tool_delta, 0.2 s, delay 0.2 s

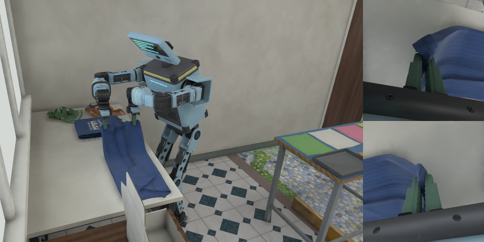R -436 799 1658, 0 100 0, -40 0 92, 7. L -266 798 1734, 0 100 0, 42 0 -91, 7. Base. Camera 1769, 2 40 91, 100 -6 0

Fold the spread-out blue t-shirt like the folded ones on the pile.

R500497495500500500501 L500503495500500500499
